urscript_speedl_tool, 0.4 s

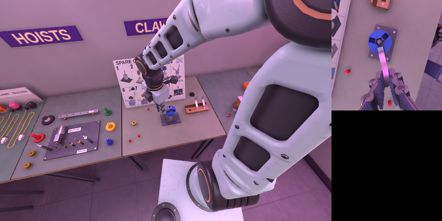R -26 495 342, 8 99 7, 66 0 -75, 11. Camera 1519, 0 83 56, 100 0 0

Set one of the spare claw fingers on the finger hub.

speedl(in_tool([-0.003, -0.002, 0.016, 0.00, 0.00, -0.04]), a=5)
rq_move(255)
